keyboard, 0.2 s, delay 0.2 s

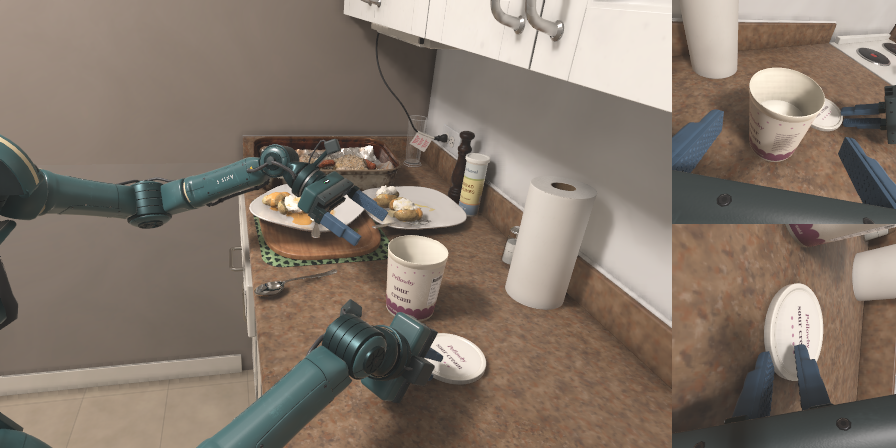R 170 509 574, 61 59 53, 44 -81 39, 21. L 79 389 801, 81 39 -44, -47 0 -88, 110. Camera 1447, 2 44 90, 100 -5 0

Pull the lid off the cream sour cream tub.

R> a6 r4 s5 L> a7 r5 k1 j2 x5
